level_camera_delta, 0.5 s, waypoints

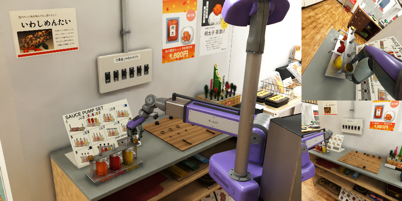R -90 781 1442, 0 100 -1, -94 0 -35, 11, tips 15 26 122, 15 67 123, 6 36 87, -9 31 78, -19 32 70. Base. Camera 925, 0 36 93, 100 0 0

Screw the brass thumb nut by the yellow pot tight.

R501500500501567500489t503527491i505473493m501496492r501498493l503499494 B500500500
